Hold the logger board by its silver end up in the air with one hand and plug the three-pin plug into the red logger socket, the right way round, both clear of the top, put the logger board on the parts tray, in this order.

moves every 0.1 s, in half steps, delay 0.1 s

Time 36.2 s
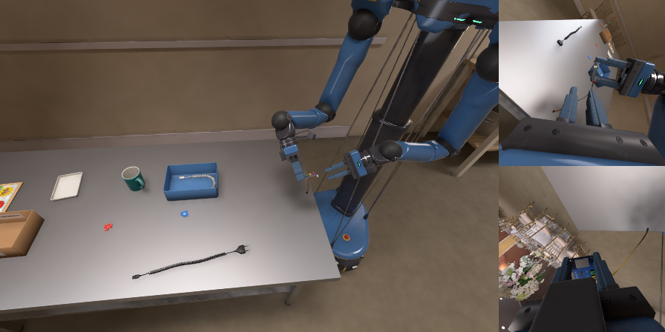C548 R548676396531567433517566574043e587661485 L575675399413548490457436563020e699663430

R480482525498478560500 L551500426504476482500
R480482525501478559500 L552500420506472483500
R480482525502478558500 L554500418506472483500
R480482525506478558500 L554502418503472483500
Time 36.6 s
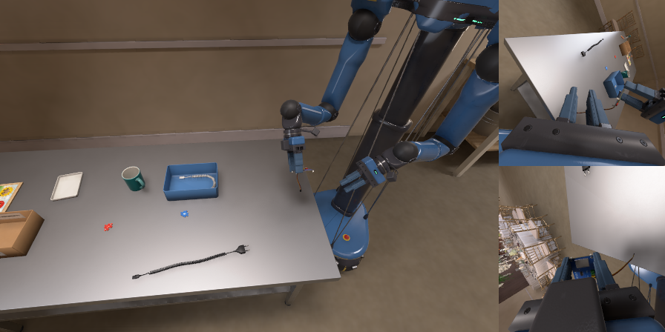C548 R543672402509575435473565571043e591663488 L587674383423560478439439551020e699663434

R480482525509478557500 L554502418503472483500
R481482526512476557500 L554502418503470483500
R480482525514474556500 L555500416501470484500
R481482523520476555500 L555500416501470484500
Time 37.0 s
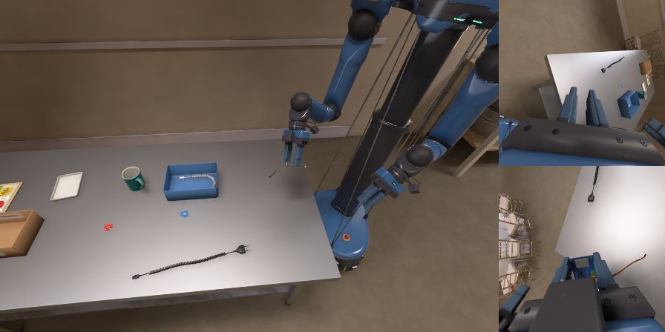C548 R539668408486579440437540566043e595664491 L599675365437569465423447534020e693664434

R480482525523476554500 L554502418502468485500
R480480525524476553500 L554502418500468486500
R481482523525476551500 L552500420500470486500
R489488514518486532500 L534500448499482490500
